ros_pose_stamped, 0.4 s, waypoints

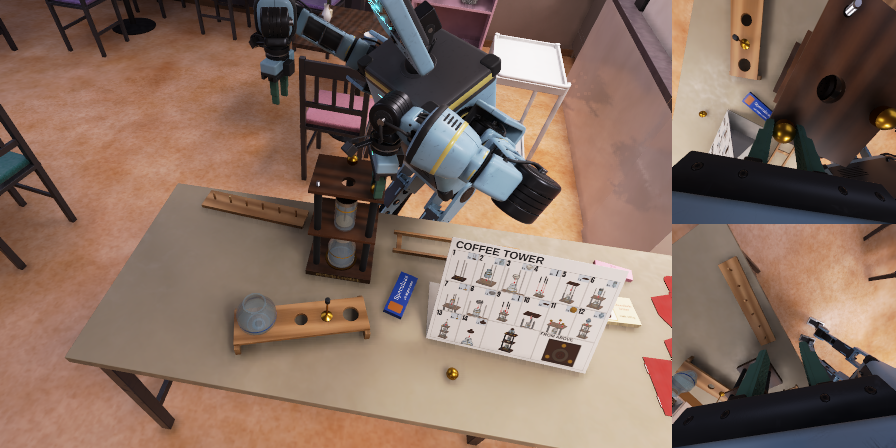R 445 -199 389, -1 -1 -100, -82 -58 1, 42. L 407 247 362, 1 -1 -100, -45 -89 0, 28. Base. Camera 881 766 993, -38 -55 -74, -85 52 5
right_pose: {position: {x: 0.4451, y: -0.1991, z: 0.3891}, orientation: {x: 0.888, y: -0.460, z: -0.002, w: 0.005}}
right_gripper: {position: 0.0420}
left_pose: {position: {x: 0.4072, y: 0.2474, z: 0.3617}, orientation: {x: 0.973, y: -0.232, z: 0.005, w: 0.002}}
left_gripper: {position: 0.0284}
base: {forward: 0.0000, left: 0.0000, turn_left: 0.000}

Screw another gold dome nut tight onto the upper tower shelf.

right_pose: {position: {x: 0.4458, y: -0.1992, z: 0.3886}, orientation: {x: 0.888, y: -0.460, z: -0.003, w: 0.005}}
left_pose: {position: {x: 0.4073, y: 0.2473, z: 0.3616}, orientation: {x: 0.780, y: -0.625, z: 0.001, w: -0.002}}
left_gripper: {position: 0.0226}
base: {forward: 0.0002, left: -0.0001, turn_left: 0.000}
